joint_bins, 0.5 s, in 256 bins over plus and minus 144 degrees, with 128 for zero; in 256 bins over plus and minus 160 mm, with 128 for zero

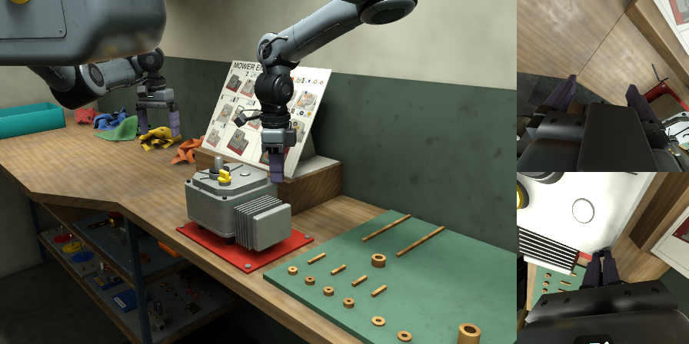R joints 76 35 -106 98 -68 -14 -126, 435 -184 145, 0 -1 -100, 99 12 0, 9. L joints 41 -7 25 58 -79 -111 62, 590 229 193, 0 0 -100, 0 -100 0, 94. Torso joints 658. Base. Camera -512 -499 521, 88 34 -34, 34 -94 -4

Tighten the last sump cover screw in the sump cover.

126 129 131 128 126 127 150 65 128 128 128 128 128 128 128 255 128 128 128 128
